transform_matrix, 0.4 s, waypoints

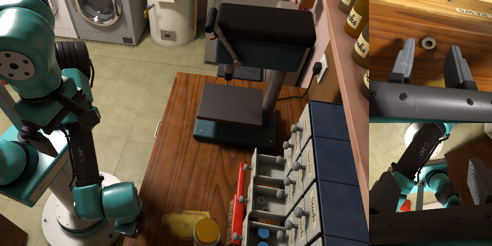R 498 -183 467, 0 0 -100, 0 -100 0, 94. L 585 -194 40, 1 0 -100, -19 98 0, 42. Camera 843 -404 907, -24 57 -78, 92 38 -1
right matrix: 1.000 0.000 0.000 0.498 0.000 -1.000 0.000 -0.183 0.000 0.000 -1.000 0.467; gripper: 0.094
left matrix: -0.982 -0.188 0.007 0.585 -0.188 0.982 -0.001 -0.194 -0.006 -0.002 -1.000 0.040; gripper: 0.042

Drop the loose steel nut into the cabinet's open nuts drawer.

left matrix: -0.982 -0.188 0.007 0.584 -0.188 0.982 -0.002 -0.197 -0.006 -0.003 -1.000 0.013; gripper: 0.038
